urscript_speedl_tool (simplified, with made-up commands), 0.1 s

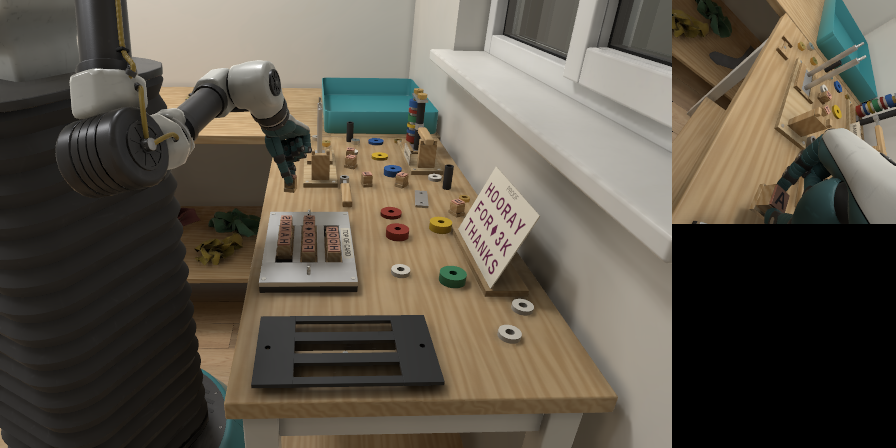R -83 389 946, 23 97 -9, 15 6 99, 8, tips 15 31 124, 15 62 125, 6 45 63, -10 42 56, -22 42 51. Base. Camera 473, 1 46 89, 100 -2 0

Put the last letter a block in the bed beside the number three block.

speedl(in_tool([-0.150, -0.135, 0.055, 0.51, 0.15, 1.68]), a=5)
rq_move(255)
set_thumb([0.000, 0.000, 0.000])
set_index([0.000, 0.000, 0.000])
set_middle([0.000, 0.000, 0.000])
set_ring([0.000, 0.000, 0.000])
set_little([0.000, 0.000, 0.000])
set_base([0.000, 0.000, 0.00])
